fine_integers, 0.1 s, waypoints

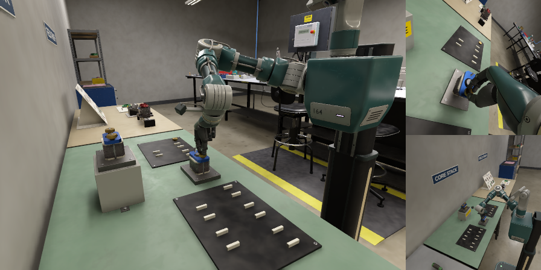R 452 -190 102, -1 -1 -100, -17 -99 1, 7, tips 15 36 124, 24 59 126, 6 57 126, -10 40 66, -21 39 59. Base. Camera 781 460 390, -43 -85 -31, -89 46 -3
45183,-19025,10156,31215,-2632,-153,711,1515,3586,12443,2372,5866,12625,638,5728,12611,-1001,4015,6587,-2104,3886,5925,0,0,0

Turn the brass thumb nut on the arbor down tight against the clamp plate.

45043,-19224,10348,30474,7693,-82,794,1523,3576,12439,2424,6173,12712,597,5719,12504,-1008,4022,6523,-2074,3887,5927,22,8,-2
